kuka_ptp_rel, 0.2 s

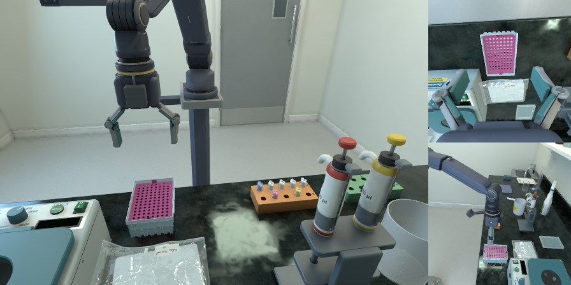R joints 12 40 -8 70 6 70 -20, 606 -149 160, 0 0 -100, 0 100 0, 96. Camera 1062 -77 405, -87 12 -48, 14 99 0

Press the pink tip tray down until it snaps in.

END
